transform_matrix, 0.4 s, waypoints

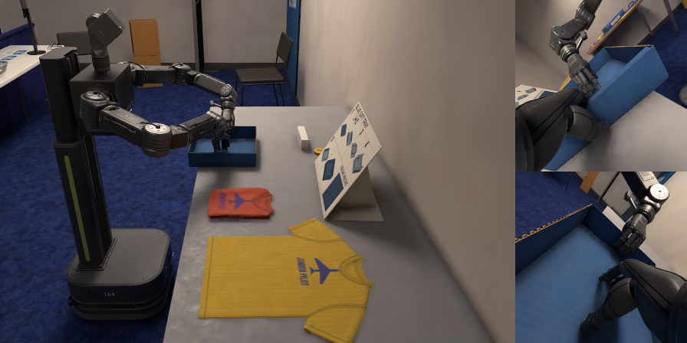R 495 -48 13, 1 1 -100, 16 99 1, 73, tips 11 -3 105, 17 79 107, 3 86 104, -11 85 103, -23 84 88. L 514 134 17, 0 -21 -98, 2 98 -21, 10, tips 13 -38 103, 18 -60 105, 3 -60 105, -11 -60 103, -22 -61 92. Base. Camera 628 -1746 808, 2 89 -46, 100 -2 1
right matrix: -0.986 0.164 0.009 0.495 0.164 0.986 0.007 -0.048 -0.008 0.009 -1.000 0.013; gripper: 0.073; thumb: 0.011 -0.003 0.105; index: 0.017 0.079 0.107; middle: 0.003 0.086 0.104; ring: -0.011 0.085 0.103; little: -0.023 0.084 0.088
left matrix: -1.000 0.017 0.000 0.514 0.017 0.977 -0.211 0.134 -0.004 -0.211 -0.977 0.017; gripper: 0.010; thumb: 0.013 -0.038 0.103; index: 0.018 -0.060 0.105; middle: 0.003 -0.060 0.105; ring: -0.011 -0.060 0.103; little: -0.022 -0.061 0.092
base: 0.000 0.000 0.000

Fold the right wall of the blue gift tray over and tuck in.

right matrix: -0.987 0.162 0.000 0.494 0.162 0.987 -0.004 -0.049 -0.001 -0.004 -1.000 0.000; gripper: 0.058; thumb: 0.012 0.007 0.106; index: 0.017 0.079 0.106; middle: 0.003 0.083 0.105; little: -0.023 0.085 0.088
left matrix: -1.000 0.006 -0.008 0.515 0.008 0.973 -0.230 0.136 0.006 -0.230 -0.973 0.018; gripper: 0.001; thumb: 0.019 -0.070 0.081; index: 0.017 -0.046 0.101; middle: 0.004 -0.053 0.102; ring: -0.010 -0.054 0.101; little: -0.022 -0.059 0.092
